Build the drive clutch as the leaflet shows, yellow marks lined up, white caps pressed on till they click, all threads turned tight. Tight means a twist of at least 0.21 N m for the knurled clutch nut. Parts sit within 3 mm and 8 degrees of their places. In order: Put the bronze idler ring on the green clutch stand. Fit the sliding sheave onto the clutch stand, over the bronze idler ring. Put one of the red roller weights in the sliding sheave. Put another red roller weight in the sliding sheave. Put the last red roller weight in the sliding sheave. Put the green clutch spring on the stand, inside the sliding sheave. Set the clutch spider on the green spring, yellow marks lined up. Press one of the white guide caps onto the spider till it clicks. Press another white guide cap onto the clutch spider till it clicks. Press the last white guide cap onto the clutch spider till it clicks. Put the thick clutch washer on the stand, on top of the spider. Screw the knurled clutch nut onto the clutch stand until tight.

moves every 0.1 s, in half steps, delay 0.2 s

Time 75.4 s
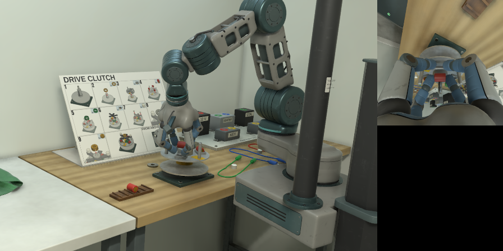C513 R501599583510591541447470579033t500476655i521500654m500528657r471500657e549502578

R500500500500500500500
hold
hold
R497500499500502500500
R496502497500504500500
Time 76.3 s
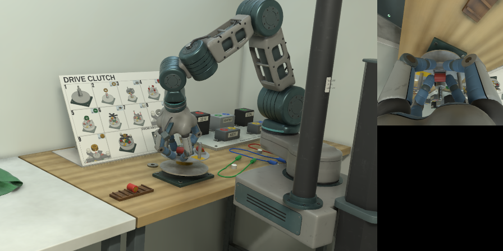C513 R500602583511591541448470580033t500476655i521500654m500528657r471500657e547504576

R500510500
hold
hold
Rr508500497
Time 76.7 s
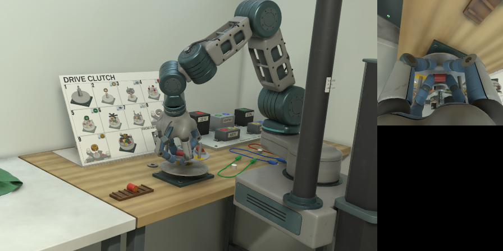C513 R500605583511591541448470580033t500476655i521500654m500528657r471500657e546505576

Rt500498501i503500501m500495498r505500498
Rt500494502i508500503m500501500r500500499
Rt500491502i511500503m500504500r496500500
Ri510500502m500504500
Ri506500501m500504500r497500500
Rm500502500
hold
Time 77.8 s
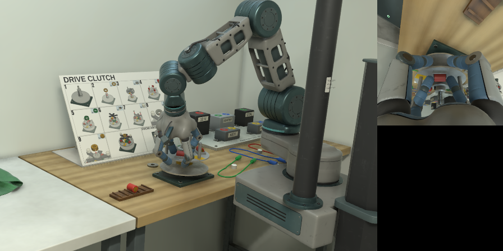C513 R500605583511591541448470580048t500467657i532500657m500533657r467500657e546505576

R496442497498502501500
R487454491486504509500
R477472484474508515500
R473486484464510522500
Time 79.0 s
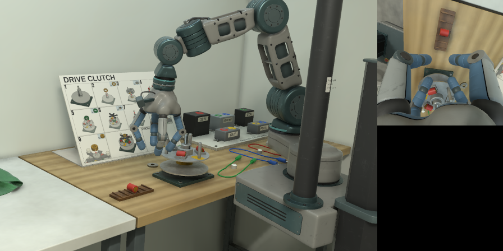C513 R482596569494600503482496598055t500463657i537500657m500537657r463500657e550503586

R487540491
R498522496
hold
hold
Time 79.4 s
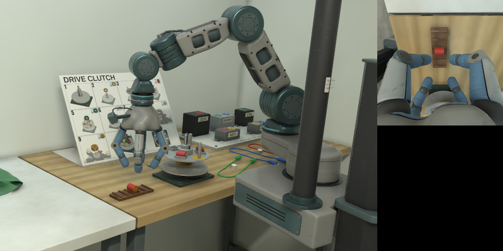C513 R474606563500600500498500600055t500463657i537500657m500537657r463500657e536510582

hold
R501518502
R501538502
R503548501
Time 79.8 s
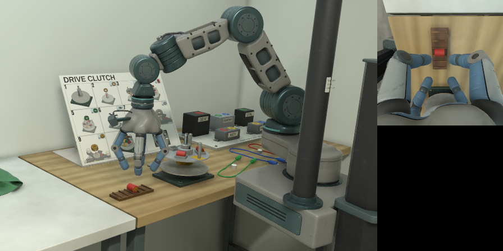C513 R474607563500600500498500600055t500463657i537500657m500537657r463500657e536510582

R502546499
R502536499
R500526500
R500514500
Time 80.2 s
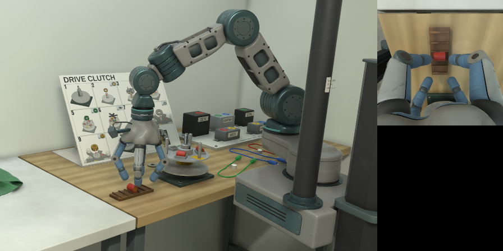C513 R475616563500600500498500600055t500463657i537500657m500537657r463500657e533512581

hold
R500500500
Rt500506500i495500500m500495500r505500500
Rt500511500i489500500m500489500r511500500
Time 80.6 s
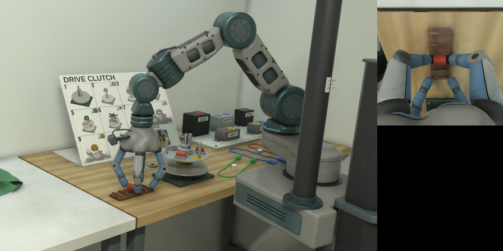C513 R474619563500600500498500600055t500463657i537500657m500537657r463500657e532513580

Rt500501500i498500500m500498500r502500500
Rt500504498i493500498m500493498r507500498
Rt500501500i501500500m500495500r504500500
Rt500499500m500496500r503500500
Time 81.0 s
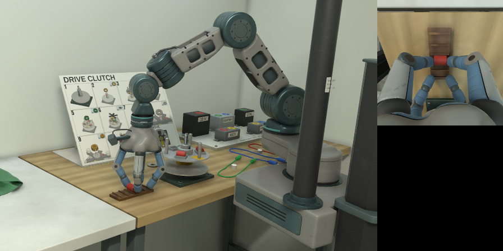C513 R474619563500600500498500600044t500469658i532500657m500531657r469500657e532513580

Rm500498501r502500501
Rt500502500i497500500m500499500
Rt500506499i492500498m500494498r506500498
Rt500508498i490500497m500493497r507500497
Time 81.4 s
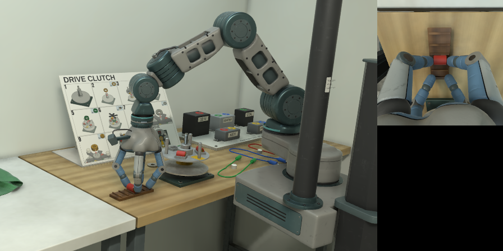C513 R475619563500600500498500600040t500468657i532500657m500527657r472500657e532513580

Rt500507498i491500497m500493497r507500497
Ri491500497m500495498r505500498
hold
hold
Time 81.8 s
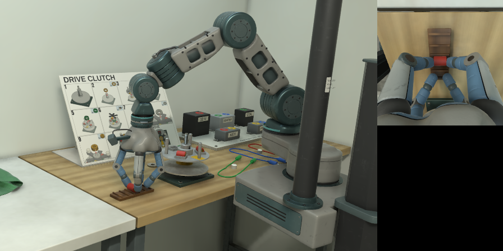C513 R475619563500600500498500600030t500472657i529500657m500520654r479500654e532513580

R500482500
R501460502500498500500
R503432507498486505500
R507416514499472512500
R514414529504458522500
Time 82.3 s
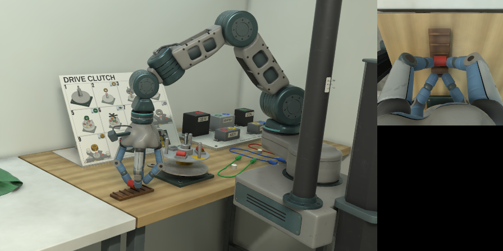C513 R475615563500600500497500600028t500472657i529500657m500518654r481500654e533512581

R517422541511450532500
R523434553517444532500
R526444563525438524500
R526454574528430511500
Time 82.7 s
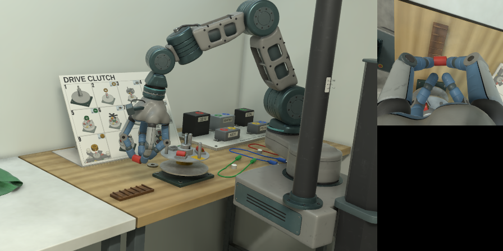C513 R476598569484599501471495595028t500472657i529500657m500518654r481500654e550503586

R528460582529426500500
R530470587525426488500
R529480584517430479500
R522492574503440470500
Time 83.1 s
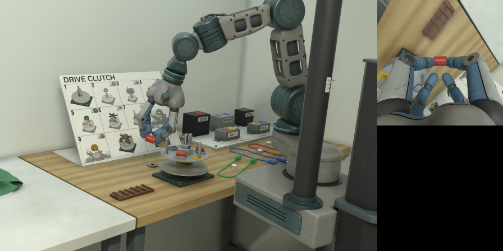C513 R482588584472596507431475568027t500472657i529500657m500518654r481500654e566499592

R517498563490452465500
R512504554481462460500
R511508550475466461500
R511518550471468463500
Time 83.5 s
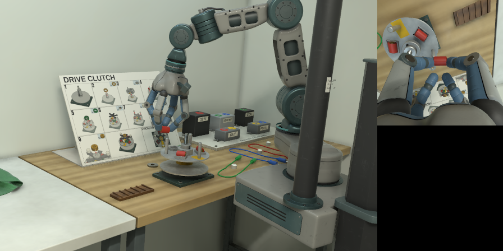C513 R488585599488599501405489530027t500472657i529500657m500518654r481500654e564500597

R513528551470470465500e404550568
R512544543475476476500e423550561
R509560529482484486500
R506556513
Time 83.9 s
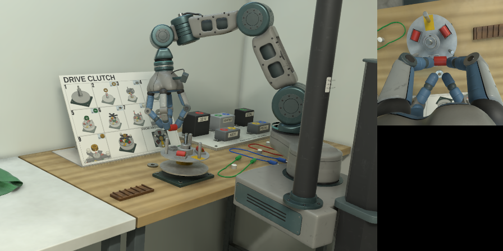C513 R491589611520596480402521503027t500472657i529500657m500518654r481500654e542510611

R502544504497498499500
R499524498
hold
hold
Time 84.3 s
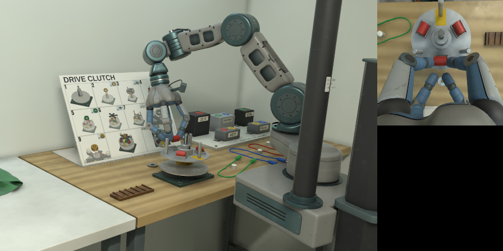C513 R492599613525594476403524496027t500472657i529500657m500518654r481500654e540515614

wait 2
R500500500
R500502500500502500500
R500508500
R500514500
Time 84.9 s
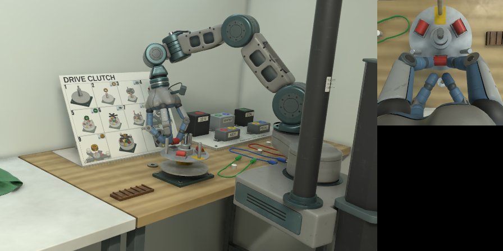C513 R492600613524594476403524496027t500472657i529500657m500518654r481500654e540515614

R499514498
R500512500
R500508500
hold
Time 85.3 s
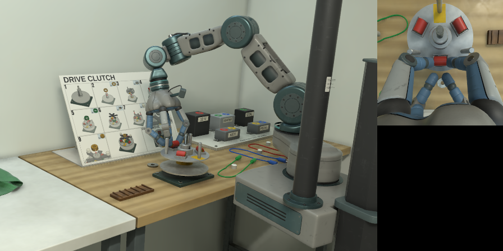C513 R492603613524594476403524497027t500472657i529500657m500518654r481500654e539516614

hold
hold
Rt500503499i496501499
Rt500501500i501500500
Rt500498500i502500500m500502500r498500500
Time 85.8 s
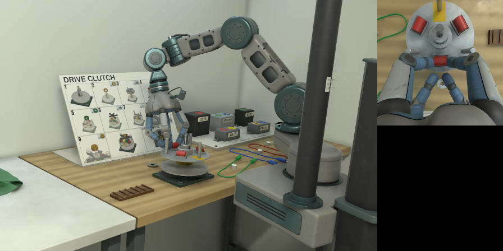C513 R492604613524594476403524497027t500472657i529500657m500518654r481500654e539516614

Rt500496500i504500500m500505501r495500501
Rm500505500r495500500
Rm500503500r497500500
Ri499500500m500506501r495500501
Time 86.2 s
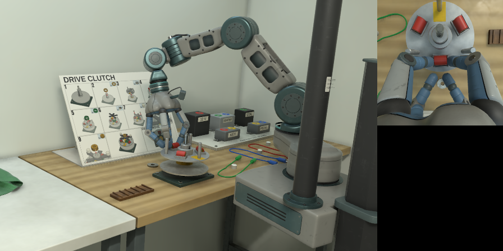C513 R492604613524594476403524497034t500469657i533500657m500522654r478500654e539516614

Ri499500500m500507502r493500502
Rt500499500m500508503r492500503
Rm500506502
hold
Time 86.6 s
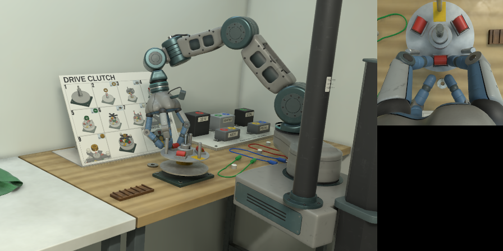C513 R492604613524594476403524497041t500468657i533500657m500527655r473500655e539516614

Rm500503501r498500501
hold
R500496500
R500480500r499500500
R502460499
R501438502501500502500
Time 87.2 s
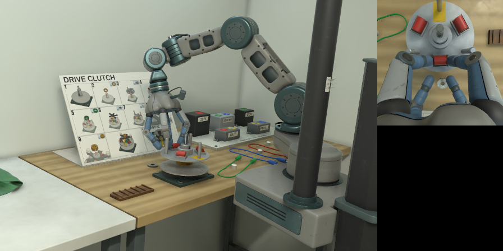C513 R492604613524594476403524497047t500467657i533500657m500533657r468500657e539516614

R502430508504500505500
R507444519512500512500
R510464526519500522500e581480479
R515476533524502528500t500491500i509500500m500509500r491500500e598478469
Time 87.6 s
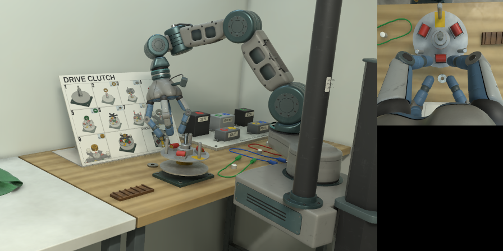C513 R492592614522595477403522498047t500467657i533500657m500533657r467500657e541511613

R514484535530502535500t500490500i511500500m500511500r489500500
R515492541536500538500t500491500m500509500
R520496552539500539500
R523502567536500534500
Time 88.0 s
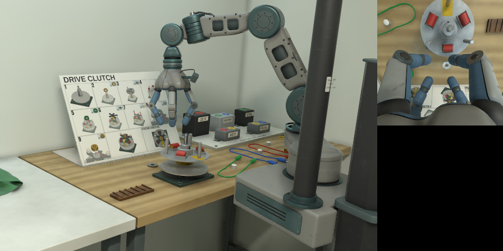C513 R494587620504600493400504501060t500460657i538500658m500539658r461500657e560506607

R527514589525500519500
R527524604510500502500
R525536610493500486500
R521546601482500475500
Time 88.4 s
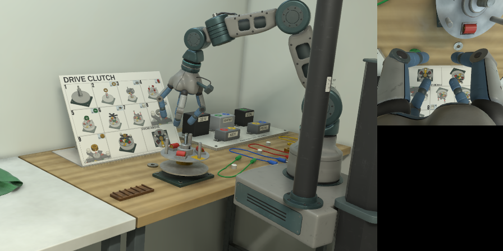C513 R498587635481597516402481499068t500456657i543500657m500543658r456500657e575502602

R518560584476500474500
R515566564479502479500
R510558535489502490500
R503540512
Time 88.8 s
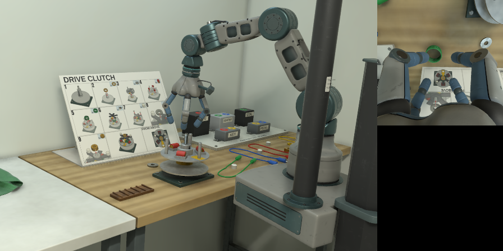C513 R503597655495600505400495500068t500456657i543500657m500543658r456500657e565510616

R501518502
R500506500
hold
hold
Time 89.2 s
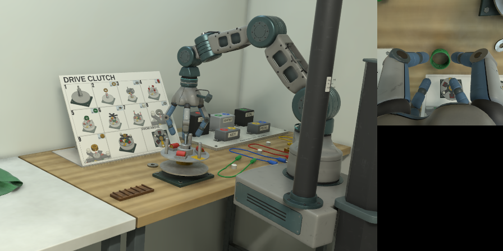C513 R505606660500600500400500501068t500456657i543500657m500543658r456500657e560515622

R499518498
R499538498
R502548499
R502546499
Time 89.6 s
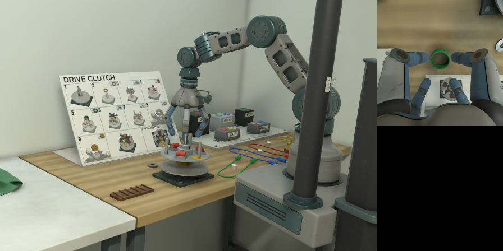C513 R505608659500600500400500501068t500456657i543500657m500543658r456500657e559516622

R500538500
R500528500e496520506
R500514500e501512502
hold
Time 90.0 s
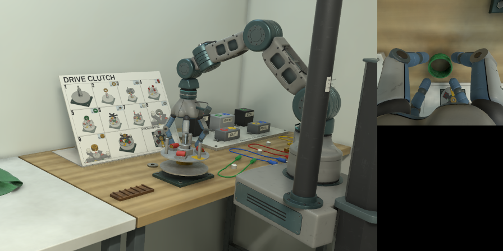C513 R505616659500600500400500501068t500456657i543500657m500543658r456500657e557518623

hold
Rt500505500i495500500m500495500r505500500
hold
Rt500505500i495500500m500495500r505500500
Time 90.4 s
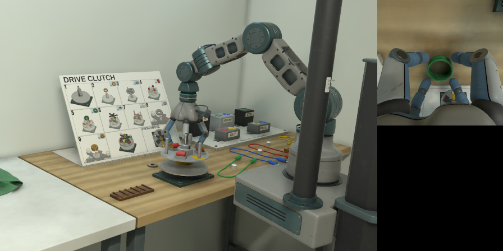C513 R505618659500600500400500501068t500456657i543500657m500543658r456500657e558519624

Rt500505500i495500500m500495500r505500500
Rt500505500i495500500m500495500r505500500
Rt500505500i495500500m500495500r505500500
Rt500501499i498500499m500498499r502500499
Rt500504499i493500498m500493498r506500498
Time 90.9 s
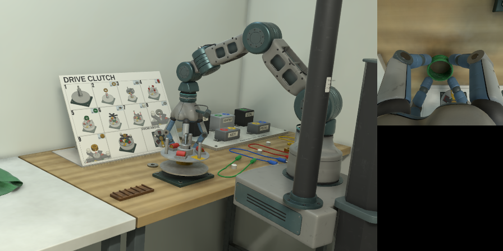C513 R505618659500600500400500501054t500464658i537500658m500537658r463500658e558519624

Rt500507497i489500496m500488496r511500496
Rt500508497i487500496m500486495r513500496
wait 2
R500480500m500488496
R501456497
R501430484507498506500
R502414466516498515500
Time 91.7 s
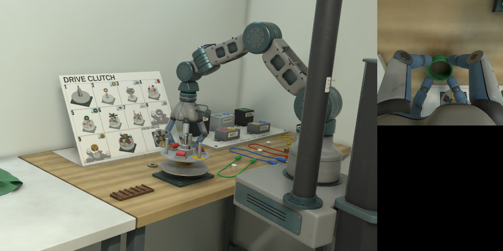C513 R505617659500600500400500501052t500464657i536500657m500536657r464500657e558519623

R503410441526500523500
R505416422532500529500
R504428405523498525500
R503434394510498515500
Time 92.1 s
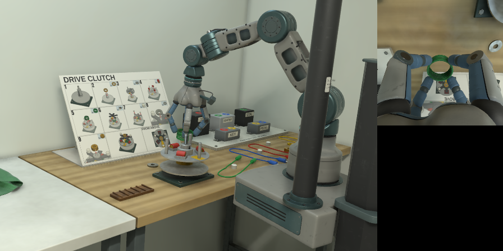C513 R505601653490599511400490500052t500464657i536500657m500536657r464500657e569508613

R500444389497498504500
R499452385488498494500
R499460385478498482500
R496470389470498470500
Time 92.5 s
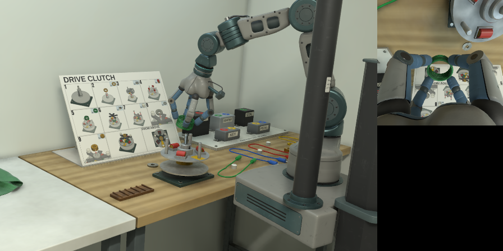C513 R505587632477595521403477497052t500464657i536500657m500536657r464500657e584500599

R496482398473498466500
R496498413483498473500
R499522443490500485500
R500544471495500494500
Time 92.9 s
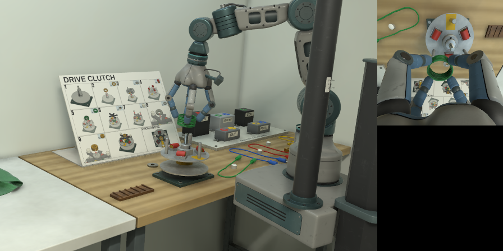C513 R505580609493600505400493498052t500464657i536500657m500536657r464500657e579499597

R500550491
R499542498e488514499
R500524500
hold
